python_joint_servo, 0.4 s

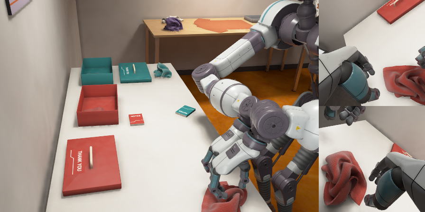R joints 86 -2 -81 91 23 -98 83, 643 299 75, 0 -1 -100, 100 -1 0, 41, tips 21 27 153, 30 88 155, 6 89 155. L joints 82 69 -55 97 73 -74 16, 715 470 166, -25 4 -97, -96 14 25, 41, tips 22 -27 153, 29 -89 155, 6 -89 154. Torso joints 463. Base. Camera 1150 1022 789, -30 -83 -47, -94 33 2
right.servo_j([1.497, -0.042, -1.410, 1.591, 0.405, -1.704, 1.448])
right.gripper.move(0.041)
right.move_thumb(0.021, 0.027, 0.153)
right.move_index(0.030, 0.088, 0.155)
right.move_middle(0.006, 0.089, 0.155)
left.servo_j([1.432, 1.199, -0.955, 1.690, 1.275, -1.290, 0.285])
left.gripper.move(0.041)
left.move_thumb(0.022, -0.027, 0.153)
left.move_index(0.029, -0.089, 0.155)
left.move_middle(0.006, -0.089, 0.154)
torso.move(0.463)
base.move(0.000, 0.000, 0.000)

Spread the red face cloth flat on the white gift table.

right.servo_j([1.512, -0.060, -1.450, 1.565, 0.422, -1.678, 1.484])
right.move_index(0.030, 0.088, 0.154)
left.servo_j([1.428, 1.199, -0.956, 1.688, 1.275, -1.285, 0.284])
torso.move(0.464)
